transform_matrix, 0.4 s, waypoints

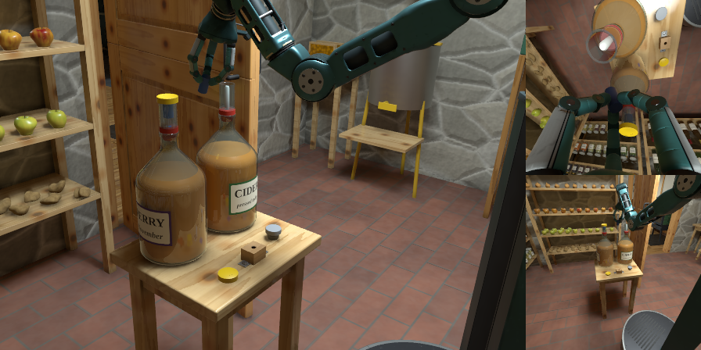R 625 -137 413, 25 6 -97, -32 95 -3, 14, tips 0 -13 150, 13 8 150, -16 9 151. Base. Camera 298 989 656, 15 -91 -39, -98 -17 3
matrix: -0.914 -0.321 0.249 0.625 -0.317 0.947 0.057 -0.137 -0.254 -0.027 -0.967 0.413; gripper: 0.014; thumb: 0.000 -0.013 0.150; index: 0.013 0.008 0.150; middle: -0.016 0.009 0.151
base: 0.000 0.000 0.000

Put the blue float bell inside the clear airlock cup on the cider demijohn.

matrix: -0.861 -0.507 0.035 0.614 -0.497 0.855 0.150 -0.178 -0.106 0.112 -0.988 0.442; gripper: 0.029; thumb: -0.001 0.014 0.132; index: -0.025 -0.009 0.119; middle: 0.024 -0.014 0.113
base: 0.000 0.000 -0.001
